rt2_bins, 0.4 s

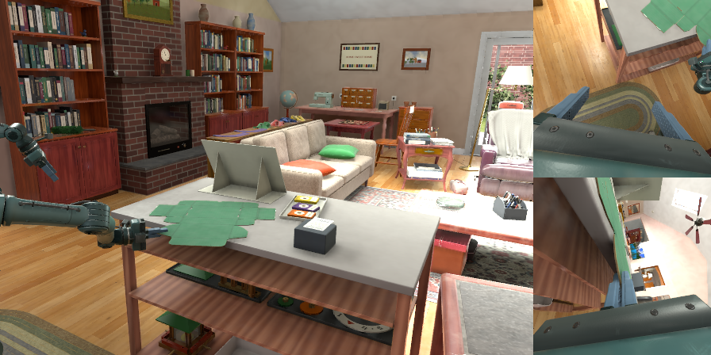R 663 -284 5, 82 -57 -4, 3 -2 100, 2. L 541 196 188, 45 -25 -85, -49 -87 0, 110. Base. Camera -374 -1344 608, 83 49 -26, 51 -86 2

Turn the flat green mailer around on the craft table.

0 108 135 127 128 129 143 255 128 128 128 128 128 128 0 128 128 128
